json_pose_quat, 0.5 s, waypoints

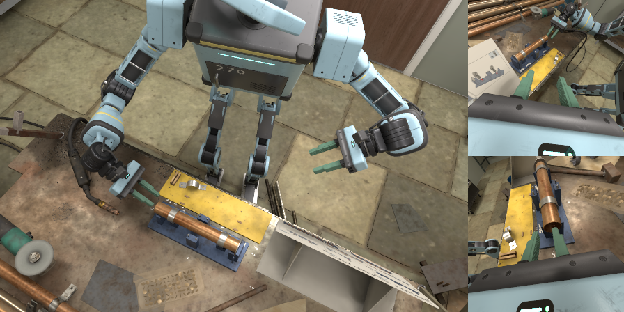R 508 -206 90, 21 82 -53, 97 -25 0, 26. L 398 241 318, 22 -80 -56, -96 -27 1, 47. Base. Camera 949 58 1148, -53 -4 -85, -19 98 8
{"right": {"position": [0.508, -0.206, 0.090], "rotation": [0.299, -0.691, -0.534, -0.385], "gripper": 0.026}, "left": {"position": [0.398, 0.241, 0.318], "rotation": [0.285, 0.706, -0.531, 0.372], "gripper": 0.047}, "base": [0.000, 0.000, 0.000]}

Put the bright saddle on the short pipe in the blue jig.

{"right": {"position": [0.435, -0.174, 0.112], "rotation": [0.264, -0.748, -0.480, -0.374], "gripper": 0.030}}
